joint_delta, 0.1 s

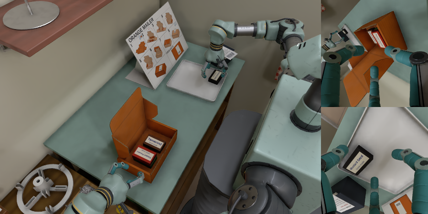R joints 51 79 -59 104 -130 102 163, 393 -487 95, -1 1 -100, 99 15 0, 82, tips 0 -60 147, 38 22 147, -37 21 147. L joints 41 67 -48 114 -85 71 102, 404 199 159, 3 -79 -62, -2 61 -79, 44, tips 0 30 146, 26 -15 147, -26 -15 146. Torso joints 407. Base. Camera 137 451 933, 33 -55 -76, -86 -51 -1

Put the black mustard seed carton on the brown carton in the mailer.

R461514508392536434506499t500499500i500500500m500500500 L500500500500500500500499t500500500i500500500m500500500 B500500500
